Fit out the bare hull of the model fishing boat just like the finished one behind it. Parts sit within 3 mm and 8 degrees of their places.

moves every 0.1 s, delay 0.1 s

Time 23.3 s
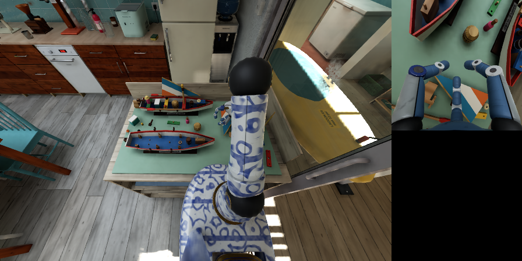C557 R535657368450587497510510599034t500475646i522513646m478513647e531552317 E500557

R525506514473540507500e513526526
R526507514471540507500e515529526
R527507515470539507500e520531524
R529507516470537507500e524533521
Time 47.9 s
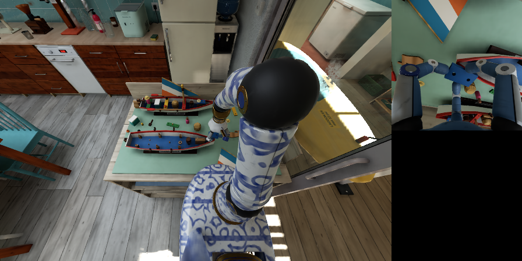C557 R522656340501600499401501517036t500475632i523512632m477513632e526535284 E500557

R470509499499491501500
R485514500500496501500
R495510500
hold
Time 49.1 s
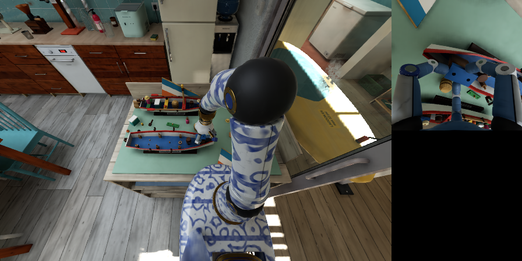C557 R508660340495600499400495502036t500475632i523512632m477513632e522536288 E500557

R500506500
R500505500t500501499
R500505500
R500505500
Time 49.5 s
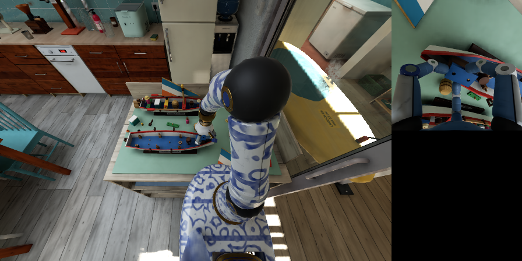C557 R508663340495600498400495502036t500475632i523512632m477513632e522537289 E500557

R500505500i495500498
R500505500
R500505500i496500498
R500505500
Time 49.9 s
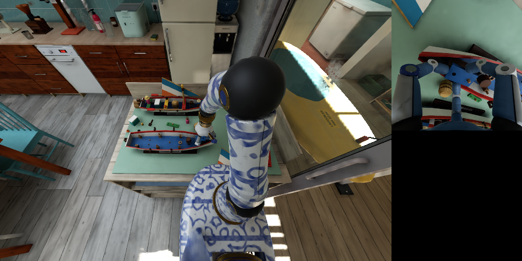C557 R508665340495600498400495501036t500475632i523512632m477513632e521538291 E500557

R500505500e495502502
R500504500i495499498
hold
hold
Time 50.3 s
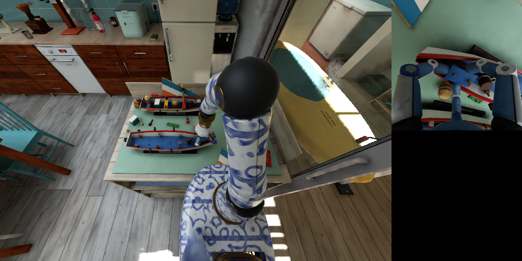C557 R508667340495600499400495502035t500475632i523512632m477512632e519539292 E500557

Ri496500499m503500499
Ri499500500m501500500
Rt500499500i501500500m499500500
Rt500498500i501501500m499501500
Rt500497500i502501500m498501500
Rt500497500i502502500m498502500
Rt500497500i503502500m497502500
Rt500497500i501501500
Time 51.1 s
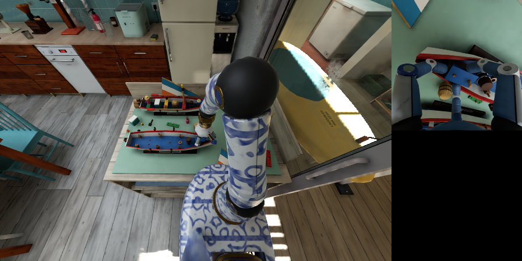C557 R508667340495600498400495502041t500472632i526514632m475514632e519539292 E500557

Ri501501500
Rt500498501m499501501
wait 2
R501490500t500497502i502502503m498502503
R502480502501501500500
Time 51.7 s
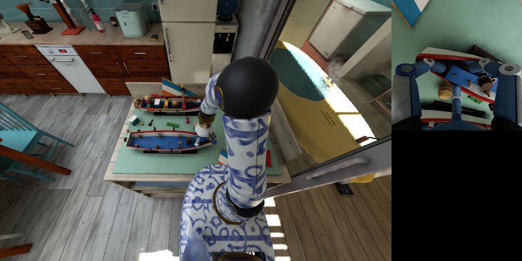C557 R508667340495600498400495502046t500469633i527515632m472515633e519539292 E500557

R509476510500506500500
R518479521499513500500t500499501
R529489535498527500500
R537500544498541499500
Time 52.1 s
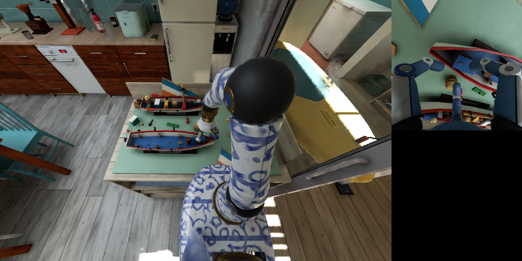C557 R512658344494600499401494511052t500466635i529517635m470517635e523537289 E500557

R538506545498548498500
R536509541498550498500e489520535
R533510538499550499500e488522534
R531509537499550499500
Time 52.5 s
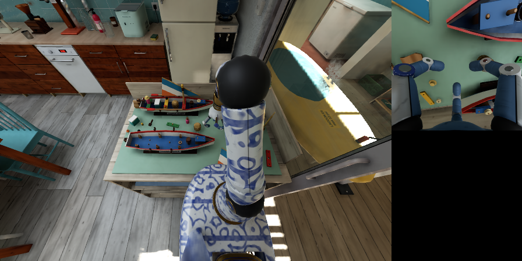C557 R527660362495600499428498570052t500466635i529517635m470517635e520543302 E500557

R530509535499550498500
R530509534499550498500
R529509534500550499500
R530509535500550499500
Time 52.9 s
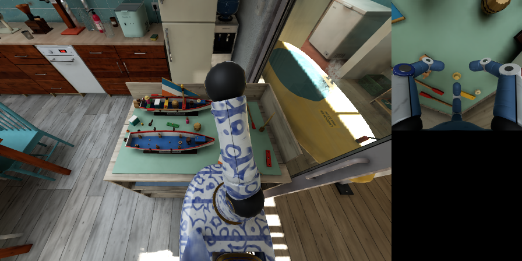C557 R540664378497600499494501600052t500466635i529517635m470517635e517554316 E500557

R530509535500550499500e501535531
R531509537500550499500e505538530
R534510540500550499500e513542531
R536511541500548499500
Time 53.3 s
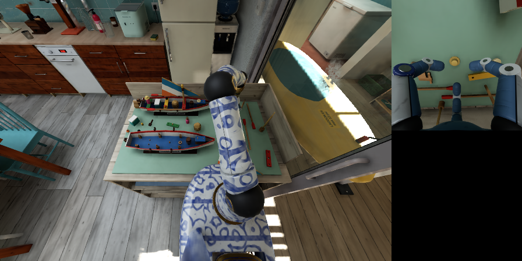C557 R553667393498600500564501577052t500466635i529517635m470517635e518569330 E500557

R535512540501542499500
R532512536501535499500
R522514525501523500500
R512515514502511500500
